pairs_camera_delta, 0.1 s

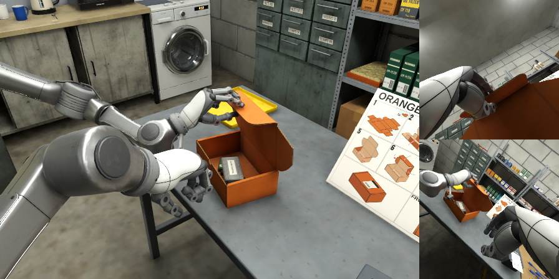R -41 108 584, 17 73 66, 67 -57 47, 26, tips 15 30 134, 25 71 136, 7 72 135, -11 44 72. L 71 -84 912, 90 2 44, -24 87 44, 15, tips 16 -35 134, 27 -67 137, 9 -67 135, -11 -46 62. Base. Camera 667, -3 -84 -55

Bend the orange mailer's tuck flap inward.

R: position x=+0 y=+0 z=+0 rotation rx=-0.1 ry=+0.0 rz=+0.0 grip=-1 thumb thumb_x=+0 thumb_y=+0 thumb_z=+0 middle middle_x=+0 middle_y=+0 middle_z=-1 ring ring_x=+0 ring_y=+0 ring_z=+0 | L: position x=-20 y=-4 z=-6 rotation rx=-0.8 ry=-1.3 rz=+2.1 grip=+19 thumb thumb_x=-2 thumb_y=+10 thumb_z=+0 index index_x=-1 index_y=-12 index_z=-3 middle middle_x=-1 middle_y=-7 middle_z=+0 ring ring_x=+0 ring_y=+2 ring_z=+7 | base forward=+0 left=+0 turn_left=+0.0
